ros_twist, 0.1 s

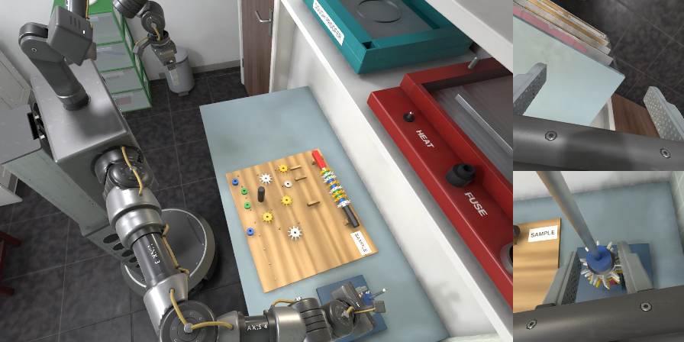R 476 -787 187, 75 -10 -65, -13 -99 0, 42. L 349 190 334, 0 0 -100, 0 100 0, 110. Base. Camera 144 -731 1017, 30 46 -83, 84 -54 1

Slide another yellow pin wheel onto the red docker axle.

right_twist: {linear: {x: -0.066, y: 0.019, z: 0.058}, angular: {x: 0.00, y: 0.00, z: 0.00}}
right_gripper: {position: 0.042}
left_twist: {linear: {x: 0.000, y: 0.000, z: 0.000}, angular: {x: 0.00, y: 0.00, z: 0.00}}
left_gripper: {position: 0.110}
cmd_vel: {linear: {x: 0.000, y: 0.000}, angular: {z: 0.00}}
